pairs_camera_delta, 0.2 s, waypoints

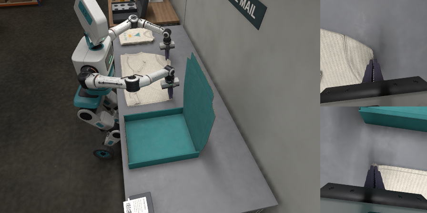R 81 -75 1619, 8 65 76, -98 21 -7, 2. L 65 -445 1959, 2 66 75, 98 -17 11, 4. Base. Camera 1181, 1 -67 -75

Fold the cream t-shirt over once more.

R: position x=-9 y=-10 z=-15 rotation rx=+1.2 ry=+4.2 rz=-3.8 grip=-2 | L: position x=-17 y=-37 z=-46 rotation rx=-0.3 ry=+0.2 rz=+0.1 grip=-1 | base forward=+0 left=+0 turn_left=+0.0
